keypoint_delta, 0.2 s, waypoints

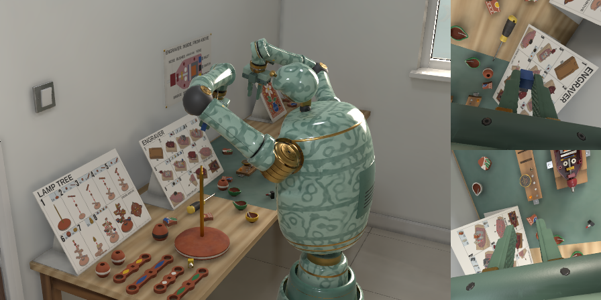R 123 699 2342, -9 97 24, 86 20 -48, 29. L -70 714 2013, -30 94 16, -92 -33 20, 17. Base. Camera 1079, 0 38 93, 100 -1 0

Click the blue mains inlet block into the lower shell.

R501500501500501500499501500 L501500501506502499494498501 B491454478
